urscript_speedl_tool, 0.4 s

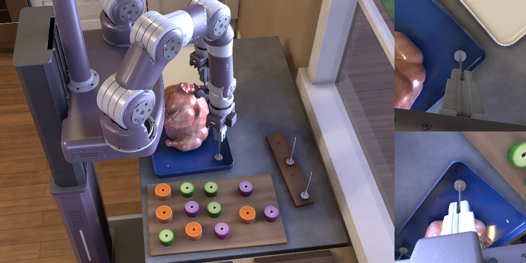R 71 1266 1071, 0 100 0, -51 0 -86, 4. L 27 1271 1337, 1 100 -1, 73 0 68, 4. Base. Camera 2195, 0 76 65, 100 0 0

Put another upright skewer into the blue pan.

speedl(in_tool([0.000, 0.000, 0.004, -0.01, 0.00, 2.06]), a=5) # right
rq_move(254) # right
speedl(in_tool([-0.001, 0.001, -0.001, 0.00, -0.01, 2.05]), a=5) # left
rq_move(255) # left
set_base([0.000, 0.000, 0.000])
